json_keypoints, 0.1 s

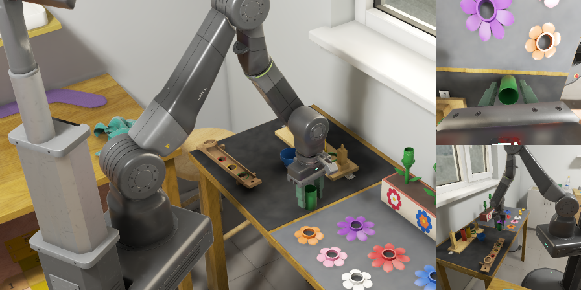R 414 -271 773, 0 0 -100, -92 39 0, 49. Base. Camera -939 -897 1966, 69 46 -56, 50 -86 -9
{"arm": {"points": [414.6, -271.4, 892.5, 445.9, -284.4, 772.4, 382.7, -257.5, 772.6]}, "base": [0.0, 0.0, 0.000]}

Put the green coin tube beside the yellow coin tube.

{"arm": {"points": [414.5, -271.2, 892.7, 436.3, -280.3, 772.6, 392.4, -261.6, 772.7]}}
